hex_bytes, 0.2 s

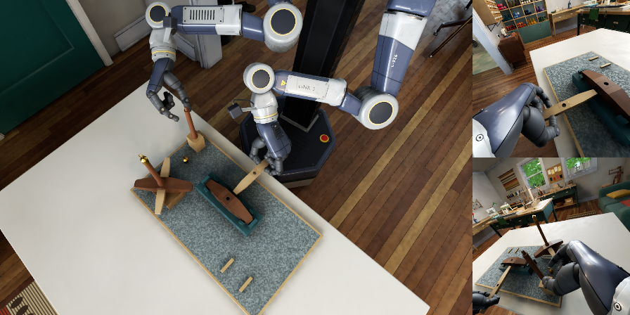R -154 596 412, 57 57 -59, -72 0 -70, 12, tips 15 27 124, 15 66 126, 6 43 74, -10 40 66, -22 39 59. L 55 692 296, -28 91 -30, -72 1 69, 7, tips 18 -31 107, 18 -61 108, 6 -44 63, -10 -41 57, -22 -41 51. Base. Camera 733, -2 90 43, 100 2 0

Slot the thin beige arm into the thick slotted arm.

800800800800800800DF380080080080080080080080080080080080080080080083A8197897F27257FDFFF8008008008008008008007F07FF7FD7F07F87F97F07F1800800800
